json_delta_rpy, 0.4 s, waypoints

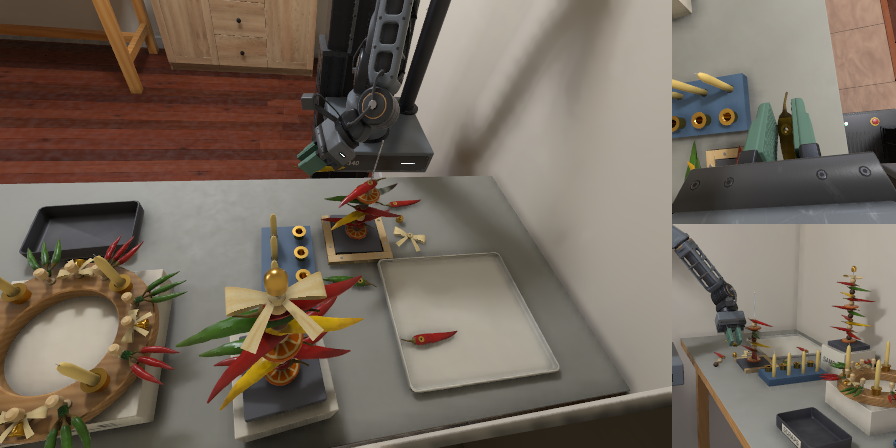R 341 -203 939, 3 -71 -71, -100 -4 -1, 18. Base. Camera 854 -263 1392, -59 18 -78, 13 98 13

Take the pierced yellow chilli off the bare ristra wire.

{"arm": {"position": {"x": 5.8, "y": -30.7, "z": -91.4}, "rotation": {"roll": 0.1, "pitch": 0.2, "yaw": 4.5}, "grip": 0.16}}
